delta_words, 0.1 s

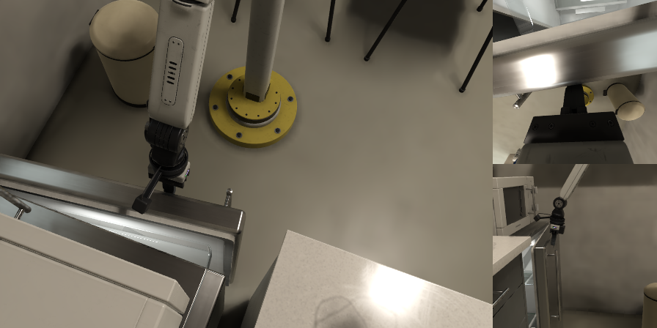R -110 894 288, -7 97 -21, -95 -1 30, 0. Camera 1714, 5 93 36, 100 -5 0

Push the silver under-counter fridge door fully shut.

R left 5 near 27 tipnear 1 cw 1
